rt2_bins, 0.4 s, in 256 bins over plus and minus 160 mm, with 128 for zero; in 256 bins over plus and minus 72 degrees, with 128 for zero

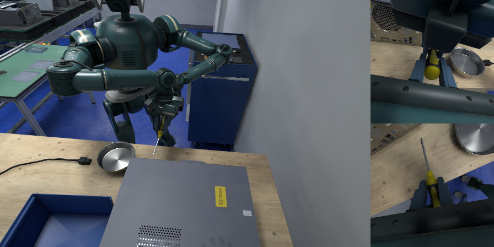R 464 -132 1035, 16 -26 -95, -85 -52 0, 22. L 440 -97 1044, 56 -76 -34, -81 -59 0, 25. Camera 927 -429 1576, -54 50 -68, 65 76 4

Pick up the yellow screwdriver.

0 130 124 128 127 128 128 149 125 129 129 128 128 128 254
